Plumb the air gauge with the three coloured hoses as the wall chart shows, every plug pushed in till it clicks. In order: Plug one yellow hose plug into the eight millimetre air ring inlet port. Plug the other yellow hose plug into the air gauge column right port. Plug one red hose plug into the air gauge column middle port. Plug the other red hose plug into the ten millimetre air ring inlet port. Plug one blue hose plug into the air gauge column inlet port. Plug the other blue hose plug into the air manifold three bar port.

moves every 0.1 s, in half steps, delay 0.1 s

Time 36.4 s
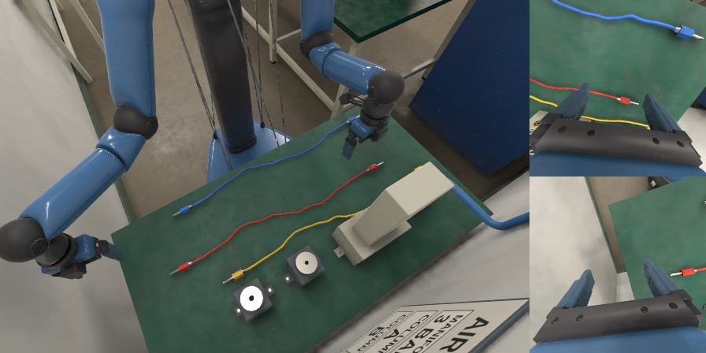C563 R394669276499600498592502539082e420623351 L568669360503600499580499560094e537634432

R583500502490548502500 L550502504498454492460
R596500503490550502500 L558502502498454490471
R600500504492550502500 L566500502498454490500
R602500503492548502500 L573498502498454492500
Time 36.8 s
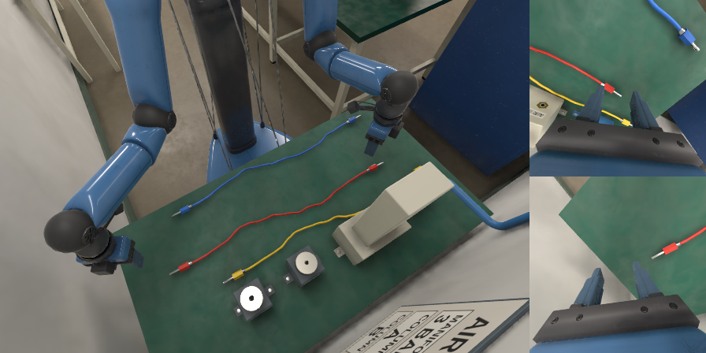C563 R413669277495600492600505503053e429627358 L580669360509600499554496584047e540633430

R602500503492548502500 L575500502498454492500
R602500505492550502500 L577500503498454490500
R602500505490550501500 L577500503498454490500
R602500505490548501500 L575500504498454490500
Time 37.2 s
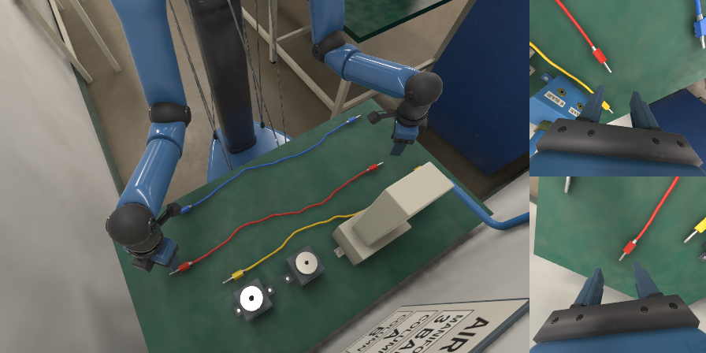C563 R436669277489599489594506466053e438630362 L597669361515599502520495598047e545631426

R602500505492550502500 L573504504498454490500
R602502503492550502500 L569512503498454490500
R598510502492550500500 L559520504498454490500
R591518502490548501500 L549526504498454490500
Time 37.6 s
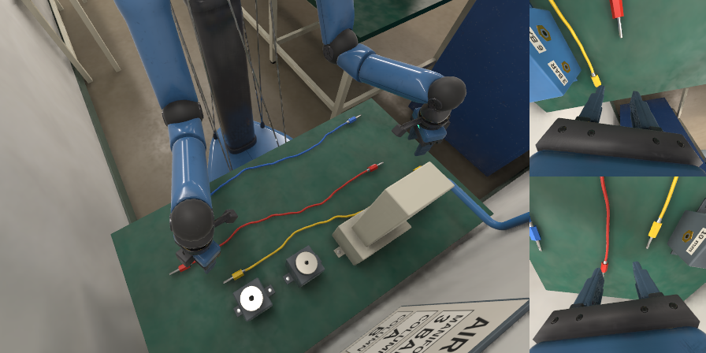C563 R459670278483598487574504433053e446629361 L613671362520598507484496599047e552628421

R574528500492544502500 L536528503498458490500
R555534498492538502500 L524526504498464492500
R535534499496524499500 L515520502499478494500
R520526499498510499500 L511514501500490498500
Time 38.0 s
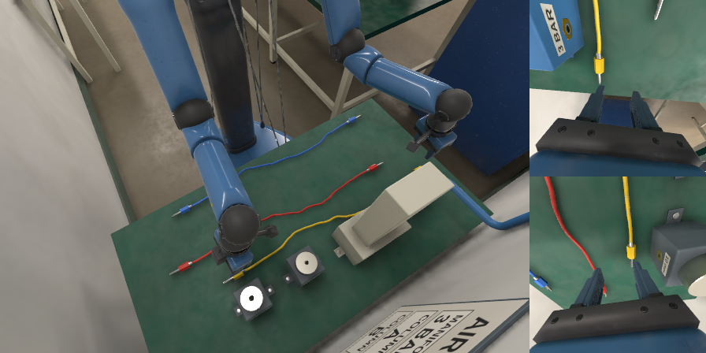C563 R473675278477597488552501415053e454626358 L620677362523597512458499591047e556626418

R510512499 L504508501
L500502502
R500500500
L500498500
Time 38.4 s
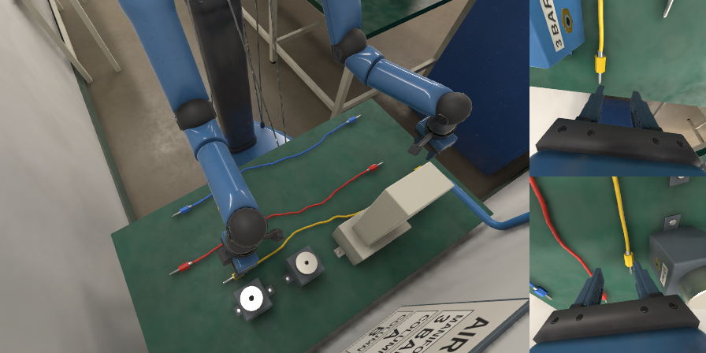C563 R476679278477597488548500412053e455626358 L621679363523597513453499588047e557625417

hold
hold
R505516488
R510534481
R509544485
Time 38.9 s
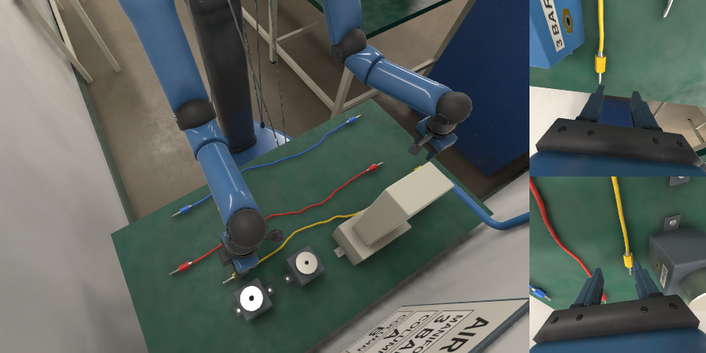C563 R476680277477597488548500412053e455625357 L621679363523597512454500589047e557625417

R505544495
R501526498
hold
R498500500
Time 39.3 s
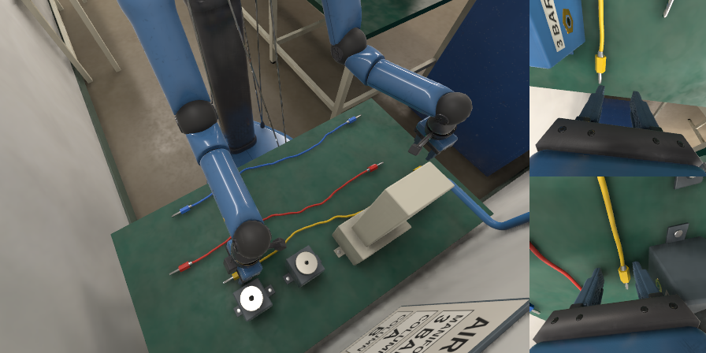C563 R477689275477597488548501412053e457623354 L621679363523597512454500589047e557625417

hold
hold
R500500500500502500500
R500500500500502500460
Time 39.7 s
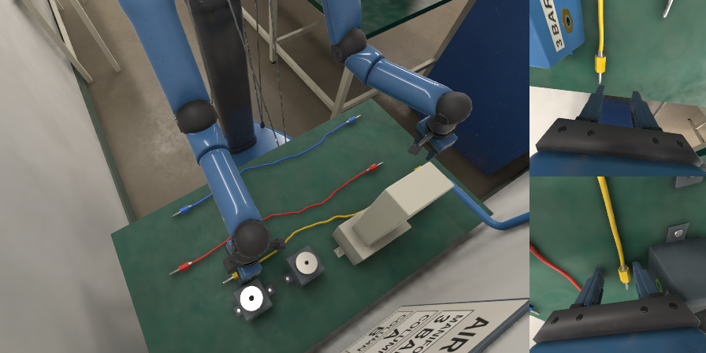C563 R477689275477597488548500412053e457624354 L621679363523597512454500589047e557625417

R500500500500500500460
R500500500500500500460
hold
R500500500500500500460
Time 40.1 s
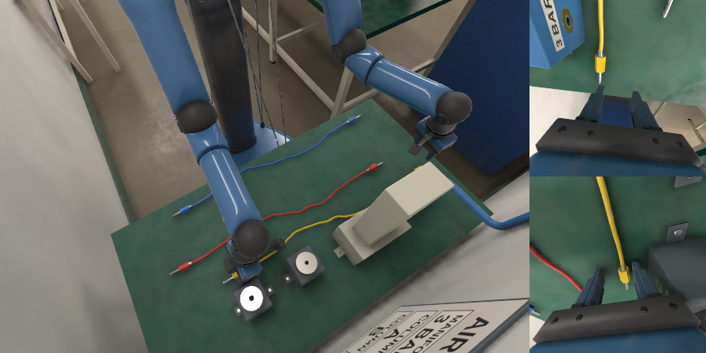C563 R477689275477597488548500412043e457624354 L621679363523597512454500589047e557625417

R499500502500500500464
hold
hold
R500500500
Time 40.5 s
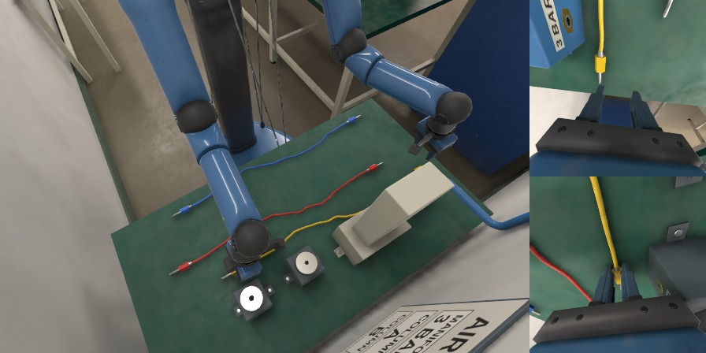C563 R477689275477597488548500412017e457624354 L621679363523597512454500589047e557625417

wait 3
R517498512 L507500488500498500500
R535498524 L517500477
R540498527 L520500474498498500500
R537498524 L517500477
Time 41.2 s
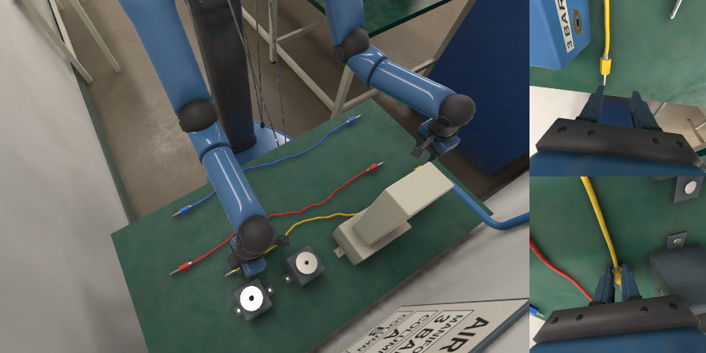C563 R481689278477597488548500412017e458624356 L623679360523597513453500588047e559624415

R522498515
L501498496
hold
hold
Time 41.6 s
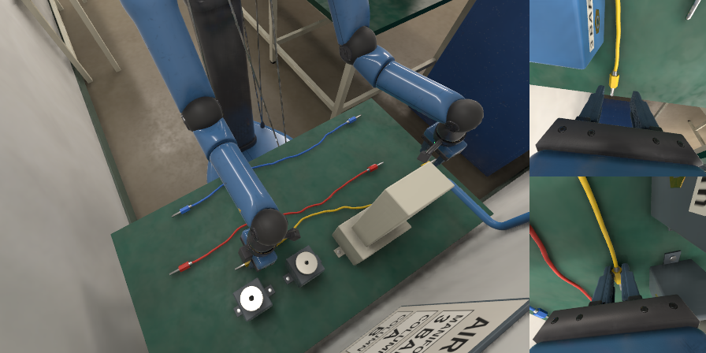C563 R486688281477597488548500412017e459624357 L625679357522597512452500588047e561621412

hold
hold
L500500502500500500509
hold
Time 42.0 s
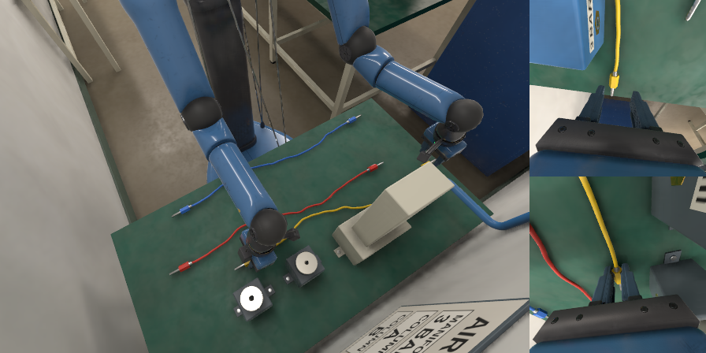C563 R486688281477597488548500412017e459624357 L625679357522597512452500588047e561621412

hold
hold
hold
hold
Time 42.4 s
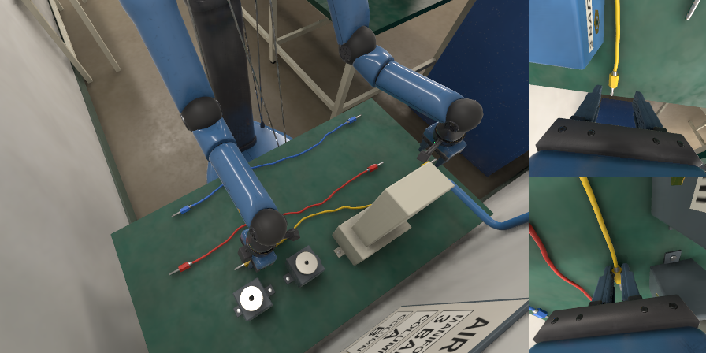C563 R486688281477597488548500412017e459624357 L625679357522597512452500588056e561621412

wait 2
L491518498500496500500
L485536498500492500500
L487544499
L494542500
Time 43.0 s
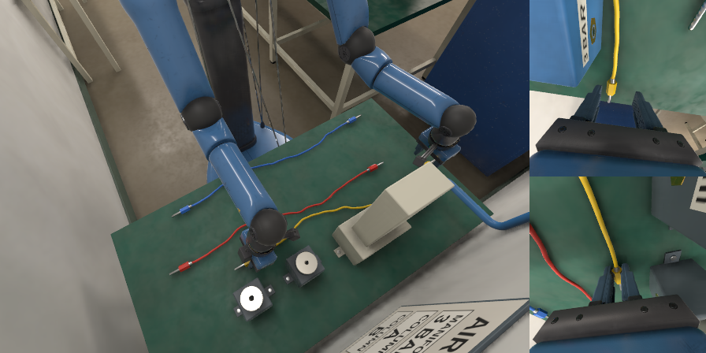C563 R486688281477597488548500412017e459624357 L623684357522597513449500586056e561622412

L498526499
hold
hold
hold
L498500500500500500460
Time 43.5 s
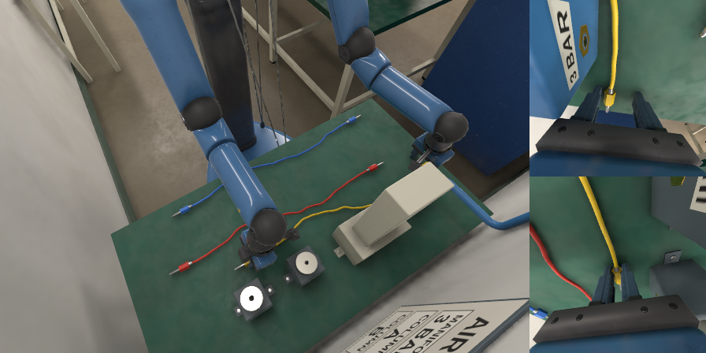C563 R486688281477597488548500412017e459624357 L623689357522597513449500586056e561621411

L499500502500500500460
L500500502500500500460
hold
L500500500500500500460
L500500500500500500464
hold
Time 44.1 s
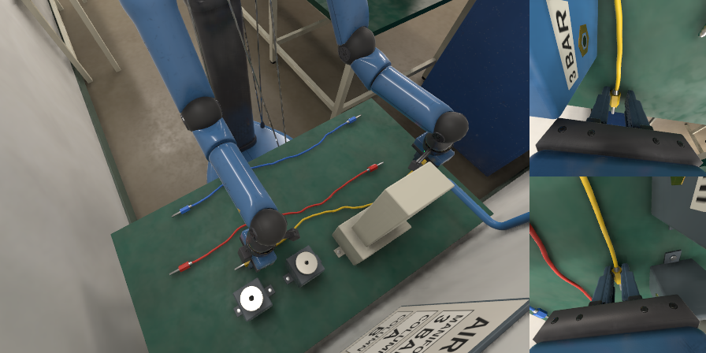C563 R486688281477597488548500412017e459624357 L623689357522597513449500586021e561621411

hold
hold
hold
R498480507500498500500 L495480505
R493458514500494500500 L491458513500504500500
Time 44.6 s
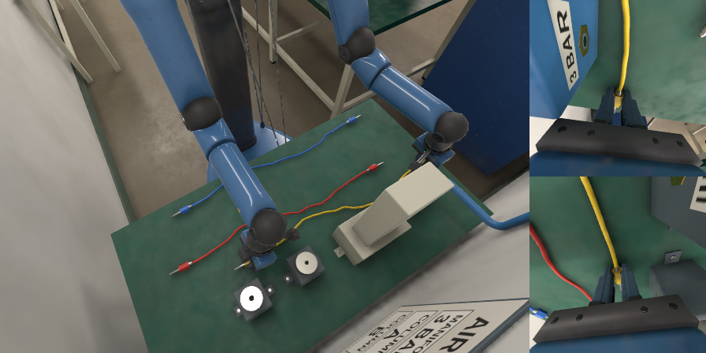C563 R486688281477597488548500412017e459624357 L623689357522597513449500586017e561621411

R486438526500486500500 L484436525500514498500
R477426541500476500500 L473424540500524500500
R465440567500470500500 L457438567502530500500
R452460588500468502500 L442460591502532500500
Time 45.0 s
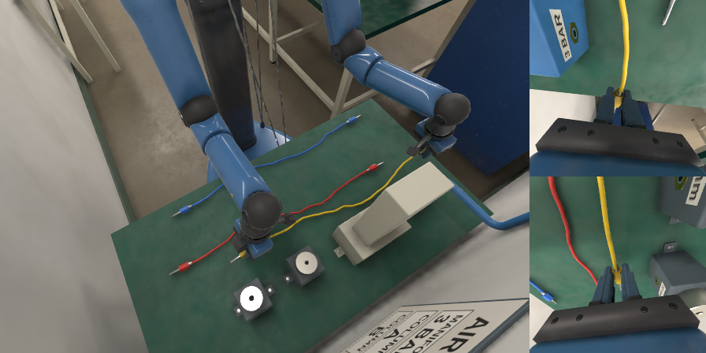C563 R484678285479597485555499416017e455628364 L620678360523597511456501590017e555626418

R444476599500466502500 L435476603502534500500
R443486601502464501500 L434486605502534501500
R443490601502466501500 L432490606500534502500
R443492601500466502500 L432490606500534500500
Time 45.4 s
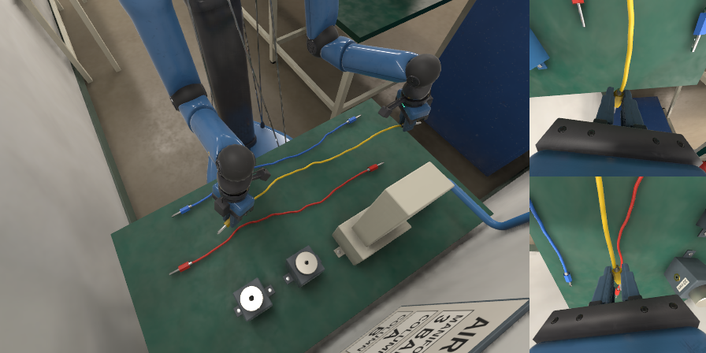C563 R472670307484597480576499435017e443635385 L605670383526597504483500598017e540635439

R445492602500466502500 L431490604502534500500
R452492597502466500500 L428492592502532500500
R481496563502464500500 L422496536502532501500
R516502521500464500500 L420502471502534501500
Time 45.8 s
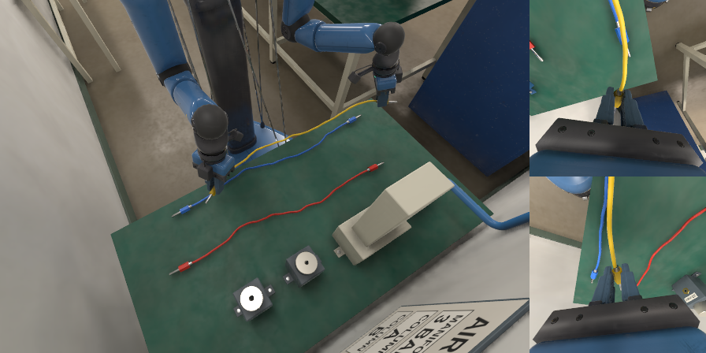C563 R461667329489597476590500457017e429635409 L590667405526596497508501600017e520635460

R545508482500466502500 L432510418500534502500
R560512458502466501500 L443514389500534502500
R566512450502466500500 L449512379500534502500
R564510453500466498500 L447510379498534500500
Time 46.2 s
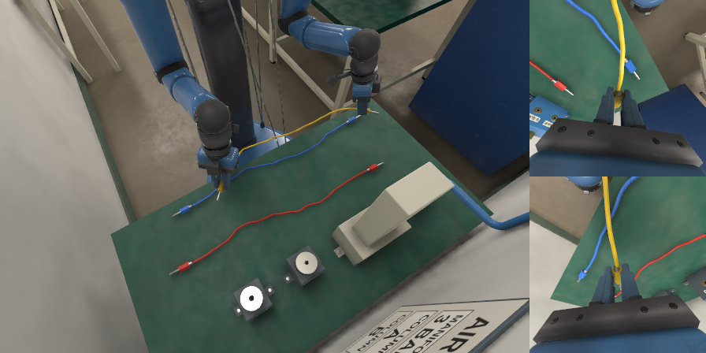C563 R468669328495597475599501483017e430635407 L575669391525597492533499594017e523635463

R562508458500466498500 L442508383498536500500
R561506462500466498500 L436508384499536502500
R560506466500466500500 L432508385499534502500
R559506471500466500500 L429508388499534502500
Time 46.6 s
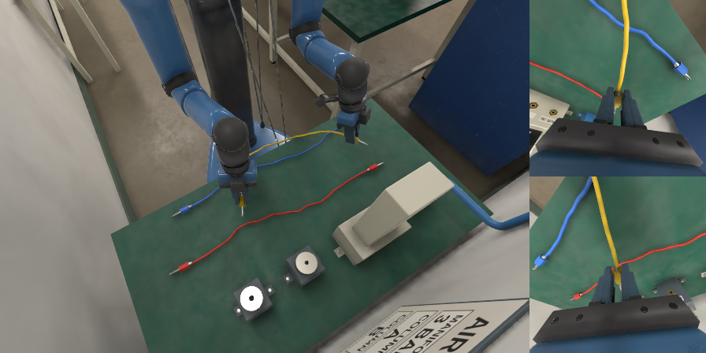C563 R482671318502597474600500509017e437636396 L562671366522597486557499582017e530636449

R560506475500464498500 L427506390499534502500
R558506477500466498500 L425506391498534500500
R558508475500466500500 L425508391498534500500
R559510471500468500500 L432510393498532500500
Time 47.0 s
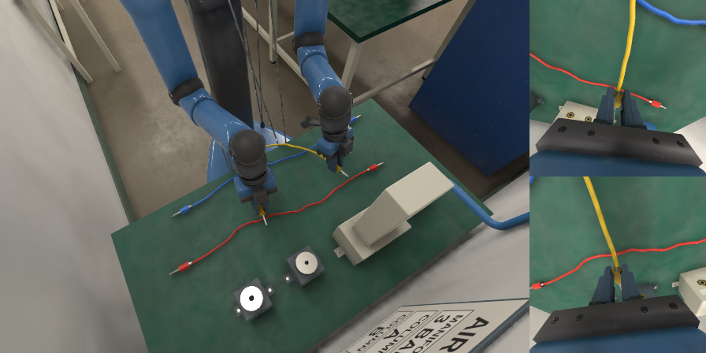C563 R495673312509597476594500535017e443636388 L547673342517597481576499566017e531634431

R556518459500478498500 L461518401499522502500
R547526451500488498500 L488526412500512502500
R535526458 L504524435
R521518470 L510518458
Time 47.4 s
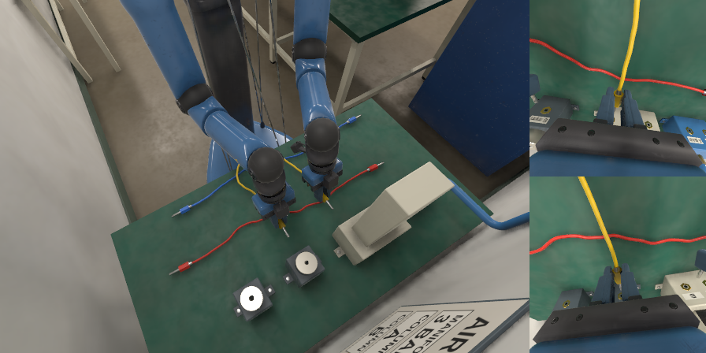C563 R507677303513597478586500551017e451633378 L537677321513597479586500552017e530628414

R509508485 L510508481
L503500495
R500498500
hold
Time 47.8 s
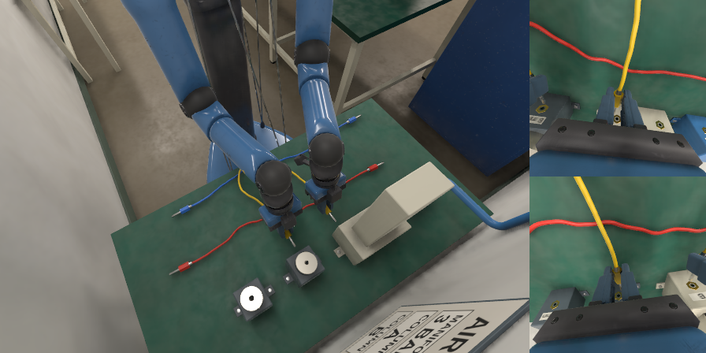C563 R510680299513597478586500551017e453632375 L539680316513597478586500551017e530626409

R500500498 L502500500
R496500491 L510500499
R494498485 L518500498498500500500
R496498484 L517498496
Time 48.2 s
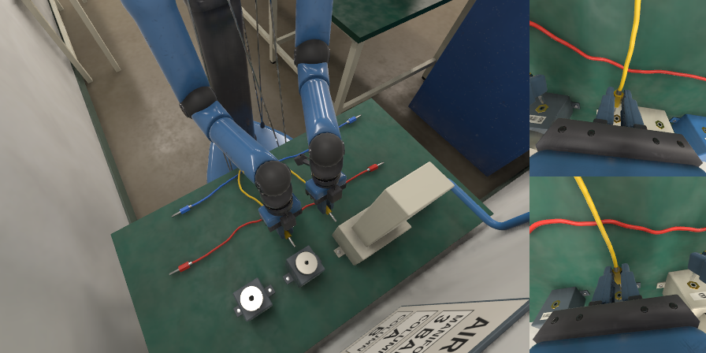C563 R510680298513597478586500551017e453632374 L540680316513597478586500551017e531626409

R500498485 L513498493
R504498484 L510498489
R509500485 L509500487
R511500485 L510500483
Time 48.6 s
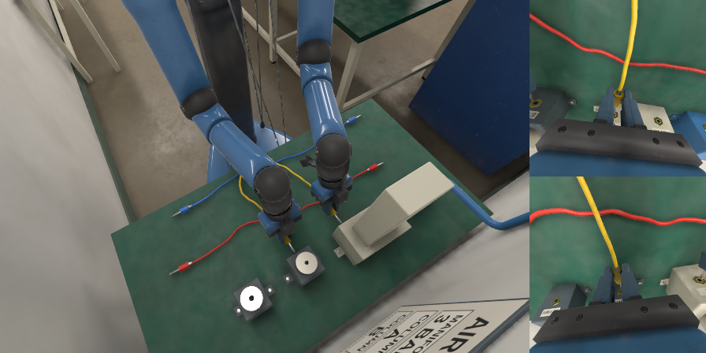C563 R510679295514597478586500551017e455631372 L543679314513597477586500551017e532625407

R508498483 L510498483
R506498490 L506498490
hold
L500498500
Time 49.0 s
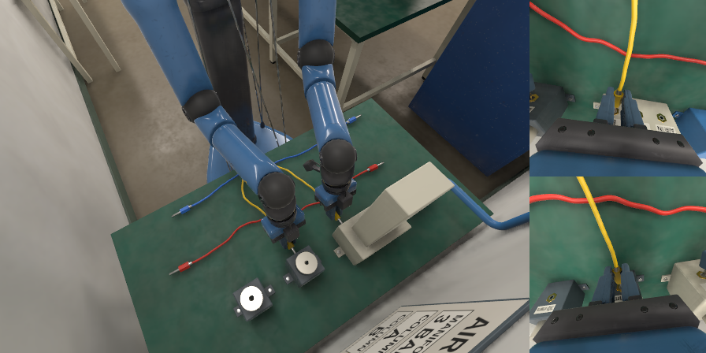C563 R512679292513597478586500551017e457630369 L545680311513597478586500551017e533624404

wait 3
L500498498
hold
hold
R507498488 L507498488
R515498476 L515498476
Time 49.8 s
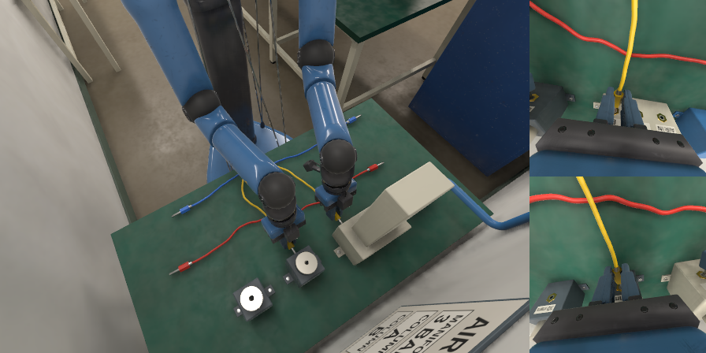C563 R512679292513597478586500551017e457630369 L545679311513597478586500551017e533623404

R518500467 L518498467
R520500466 L520498464
R522500464 L521498462
R522500464 L520500464
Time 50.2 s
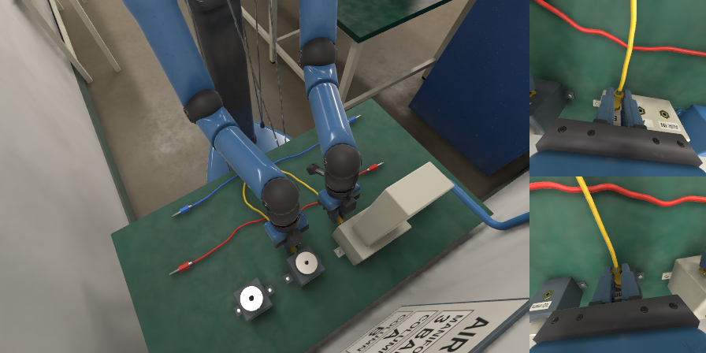C563 R513679289512597480586500551017e460627364 L547679308512597480586500551017e534620399

L515498471
L514498474
hold
hold
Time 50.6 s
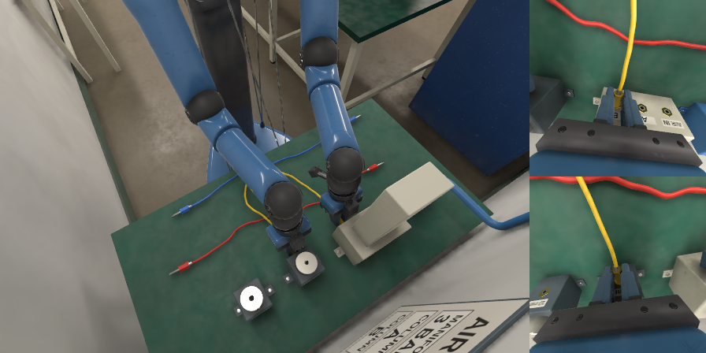C563 R514679287512597480586500551017e461626362 L548679307512597480586500551017e534619397

R509500485 L508498483
R503500497 L501498496
R499498504 L497498503495500497500
R494498510 L494498508
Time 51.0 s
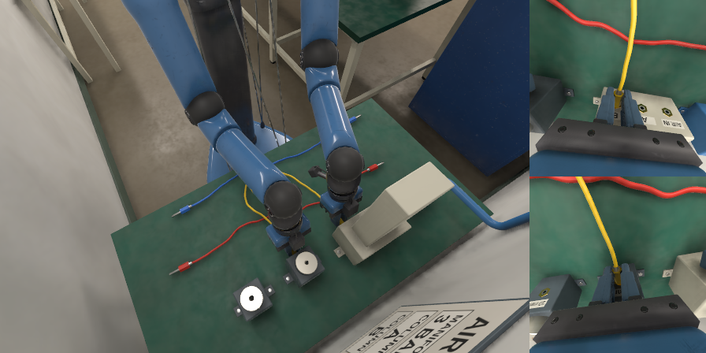C563 R514680287513597479586500551017e460627364 L548679307513597479586500551017e534620399

R496498509 L494498508
R496498509
hold
hold
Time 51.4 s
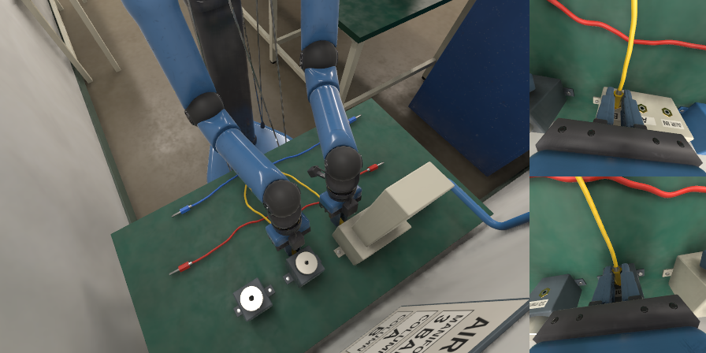C563 R514680287513596477586500551017e459628365 L548680307514597478586500551017e534621400

R499498504500500502511 L497496505500500500511
R500498502 L500496500
R500498500
hold
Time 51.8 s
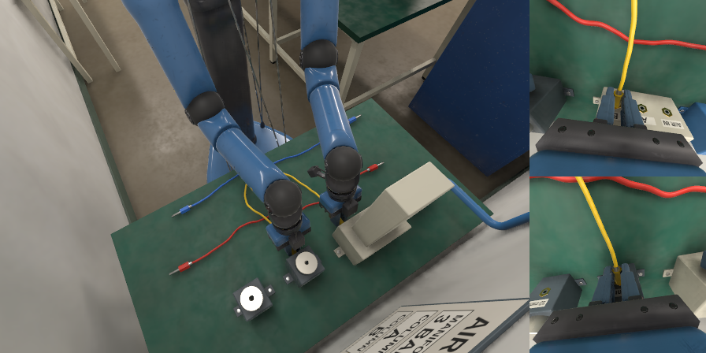C563 R514680287513597477586501551017e460628365 L548679307514597478586500551020e534621400

hold
hold
hold
L500500500
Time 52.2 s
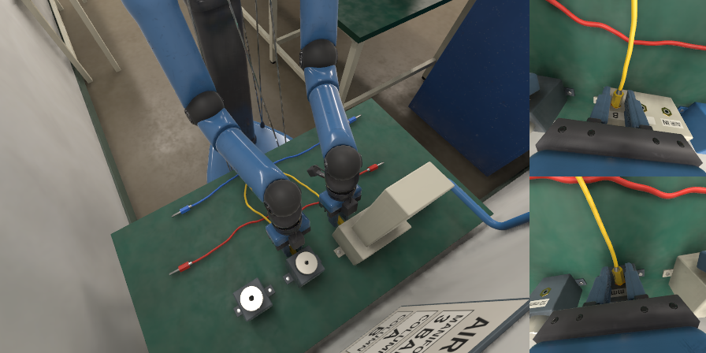C563 R514679287513597478586501551028e460628365 L547679307514596477586500551028e534621400

L500500500
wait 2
R499488502500500500508 L499490502500500500508
R495474505 L497480505
R487462507500508500500 L498470509500494500500
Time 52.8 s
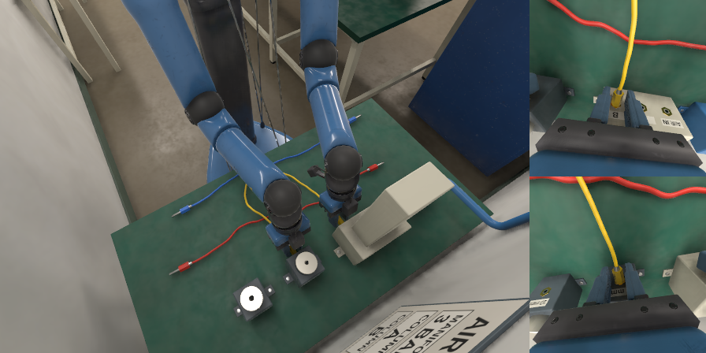C563 R514679287513597478586501551028e460628365 L548678307514596477586500551028e534621400

R477458508500518500500 L500464515500484500500
R457460509500532500500 L503462528500470500500
R436468508500544500500 L511464543500460500500
R422480503500550500500 L518474555500454500500
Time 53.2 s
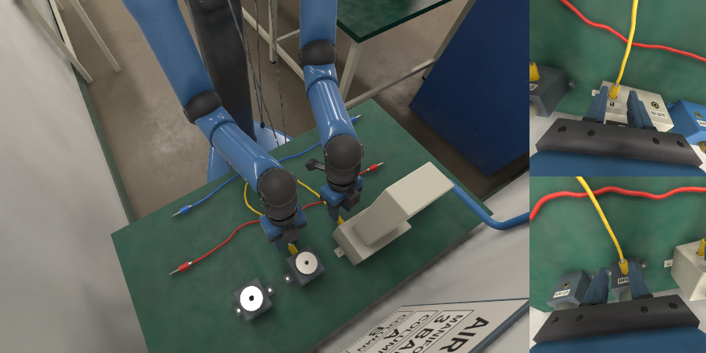C563 R509670289510597476592500539036e457629367 L548671311516596479579500562036e533622402

R413492499500552500500 L525486566500452500500
R410498494500552500500 L534494568502452500500
R410500488500552500500 L541498566502452500500
R413502483500552502500 L549502562500450500500
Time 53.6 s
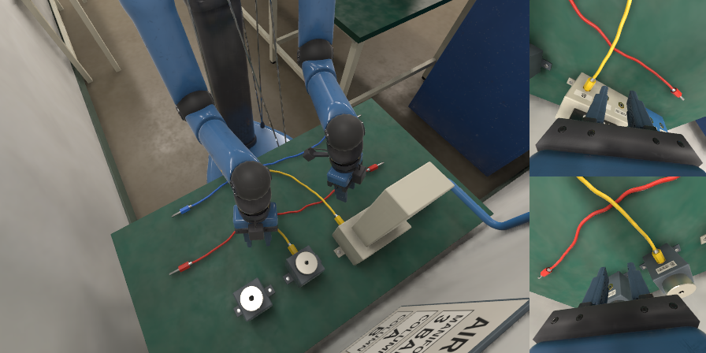C563 R490667289500596474600500501036e451632371 L553667324522596486552500585036e533627410

R412502479500552502500 L555504556500452500500
R414502478500552500500 L560504551502452500500
R414504476500552500500 L560504549502452500500
R414504476500552502500 L555510548500452500500
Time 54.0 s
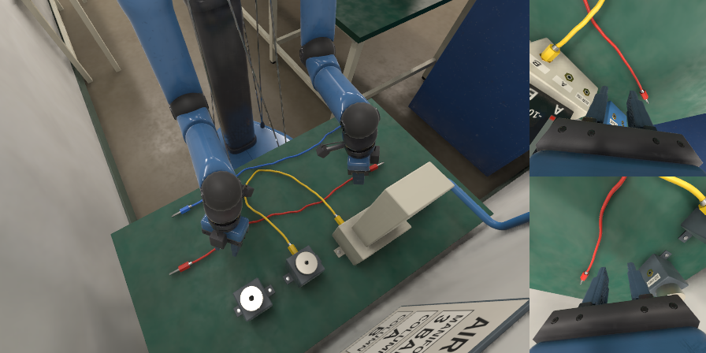C563 R471668285490597476592500461036e447632370 L565668337526597495517501599036e536629416

R416506478500552502500 L553514546500452500500
R423518482500552500500 L546522542502452500500
R433528488500550500500 L535528534502454500500
R449532492500546502500 L525530527500458500500
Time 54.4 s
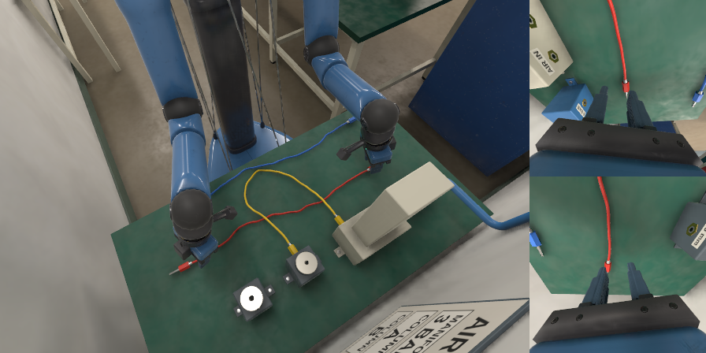C563 R454669280482597481573500432036e444631366 L575670346525597504485500599036e539630419

R462532495499540502500 L517528520500462500500
R475526498498526500500 L510522514500476500500
R485518500 L507514511500490500500
R494508500500502500500 L504508507
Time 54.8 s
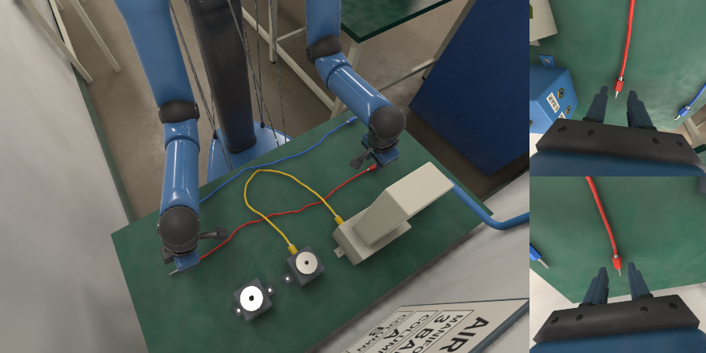C563 R443677279477597488546500411036e443630364 L581677351523597512454500589036e541630419

hold
R500500500
hold
R500504500 L500502498
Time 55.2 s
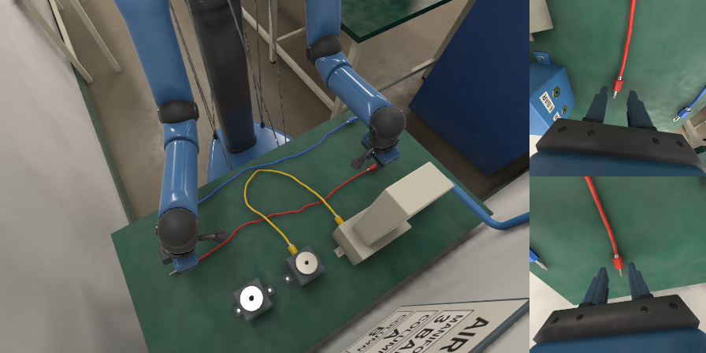C563 R442678279477597489545500411036e442630364 L581678352523597512453500588036e541630420

R498518500 L500518500500504500500
R496536499 L500536500500506500500
R495544497 L500544502
R498542499 L498542500
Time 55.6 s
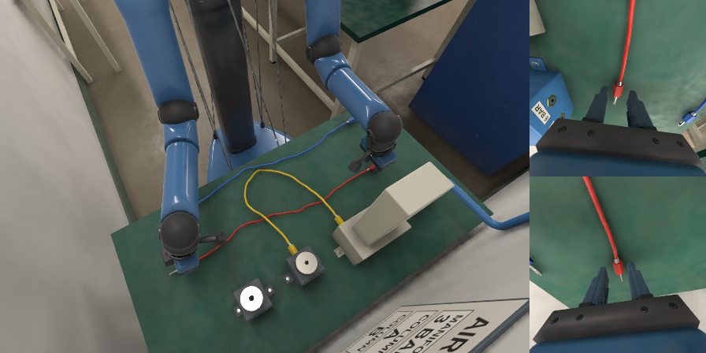C563 R442684278477597489545500411036e442630364 L581684352523597512456499590036e541630420

R500524500 L498526500
hold
hold
R500498500500498500500
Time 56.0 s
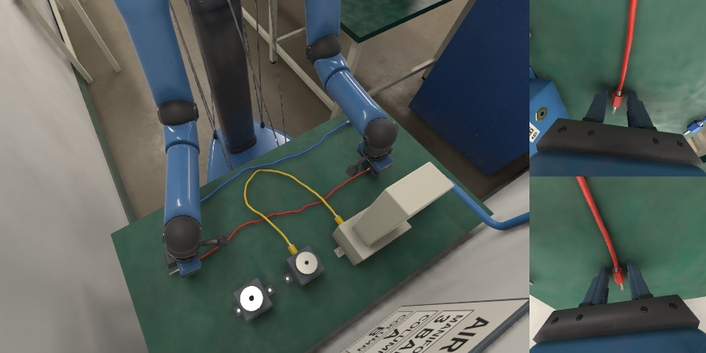C563 R442689278477597489545500411036e442630364 L581688352523597512456499590036e541630420

R500500500
hold
R500500500500500500464 L500500500500500500464
hold
hold
